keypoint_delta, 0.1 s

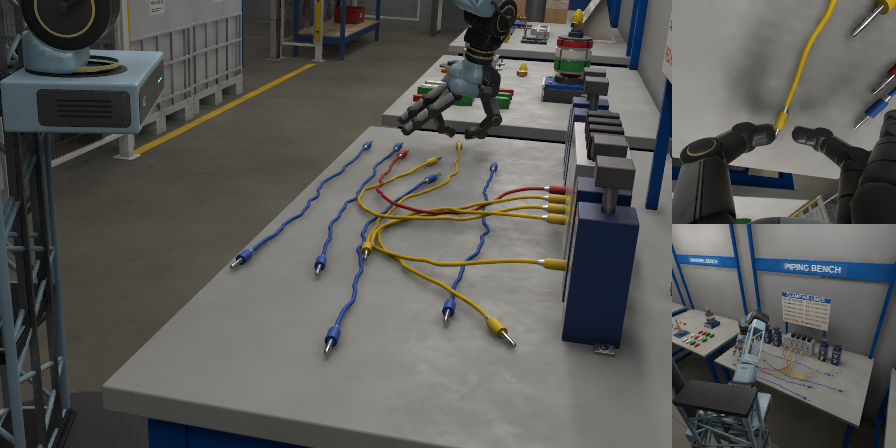R 287 423 1821, -12 98 18, -99 -10 -11, 19, tips 0 -23 158, 30 125 157, 0 20 160, -30 124 157. Base. Camera 1293, 1 33 94, 100 -4 0

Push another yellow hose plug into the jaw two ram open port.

R500512496497500501506501501t500499501i500501500m500500500r500500500 B500500500
